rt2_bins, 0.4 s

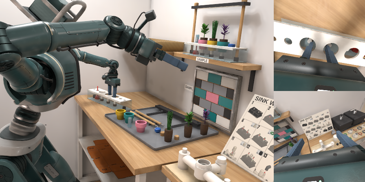R 480 -304 424, 91 7 -40, 8 -100 0, 110. L 292 642 70, -1 0 -100, -61 79 0, 42. Base. Camera 301 -1046 517, 9 97 -24, 100 -8 5

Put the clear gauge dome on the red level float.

0 128 128 128 128 128 128 0 134 104 150 127 127 131 168 128 128 128
